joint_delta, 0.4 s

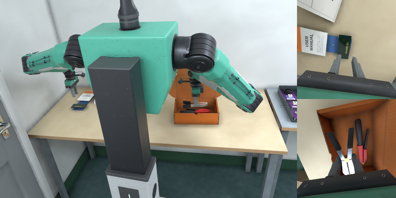R joints 31 32 -52 100 44 -95 -50, 514 -177 123, -1 -1 -100, 99 16 -1, 31. L joints 40 70 -63 67 82 -65 -90, 511 671 126, 0 1 -100, -100 -9 0, 31. Torso joints 825. Base. Camera -790 -344 925, 82 29 -50, 29 -95 -9

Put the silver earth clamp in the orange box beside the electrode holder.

R476484479429470572476490 L481425501389492543474548 B500500500
